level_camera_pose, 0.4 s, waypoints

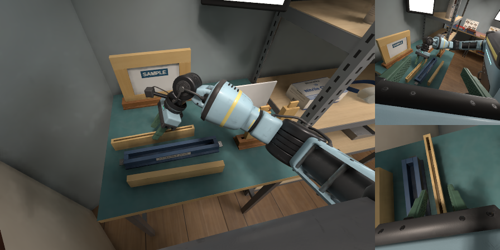R -115 449 360, -56 82 -13, -23 0 97, 45. L -344 119 90, 82 25 51, 52 1 -85, 110. Base. Head -12 49. Camera 512, 0 76 65, 100 0 0
R471612340444582487477500597045 L414530273582525551552501415110 B500500500 E500500

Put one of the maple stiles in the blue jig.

R470617340444582487477500597045
